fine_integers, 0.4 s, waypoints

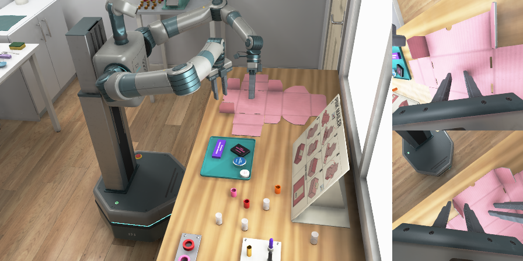R 515 -45 97, 4 8 -100, 71 70 8, 40. L 652 65 25, 0 -46 -89, 2 89 -46, 38. Base. Camera 787 -1622 1104, -20 77 -60, 98 19 -8
51533,-4456,9738,11998,28982,1393,3974,65178,6539,2466,271,30480,-7421,3771,0,0,0

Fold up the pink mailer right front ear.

47332,-5895,8338,21641,22764,132,3974,64985,6439,1055,246,30558,-7568,3996,18,22,2
